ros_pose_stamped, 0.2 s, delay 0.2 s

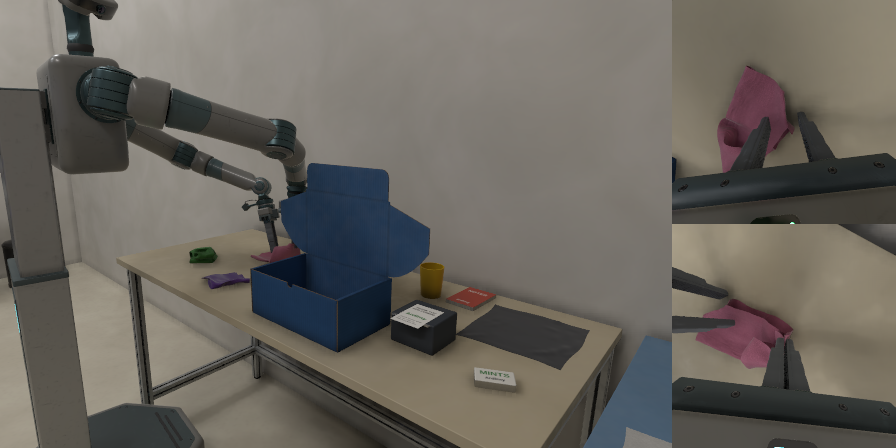R 692 -79 71, -1 6 -100, 41 -91 -6, 3. L 676 49 24, 0 -34 -94, 64 72 -26, 46. Base. Camera -204 -1446 528, 61 76 -23, 78 -62 0
right_pose: {position: {x: 0.6922, y: -0.0787, z: 0.0711}, orientation: {x: -0.977, y: -0.212, z: -0.003, w: 0.029}}
right_gripper: {position: 0.0026}
left_pose: {position: {x: 0.6762, y: 0.0494, z: 0.0244}, orientation: {x: 0.337, y: 0.925, z: -0.164, w: 0.060}}
left_gripper: {position: 0.0456}
base: {forward: 0.0000, left: 0.0000, turn_left: 0.000}

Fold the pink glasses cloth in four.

right_pose: {position: {x: 0.6922, y: -0.0786, z: 0.0709}, orientation: {x: -0.977, y: -0.212, z: -0.003, w: 0.029}}
right_gripper: {position: 0.0013}
left_pose: {position: {x: 0.6764, y: 0.0495, z: 0.0222}, orientation: {x: 0.337, y: 0.926, z: -0.160, w: 0.060}}
left_gripper: {position: 0.0237}
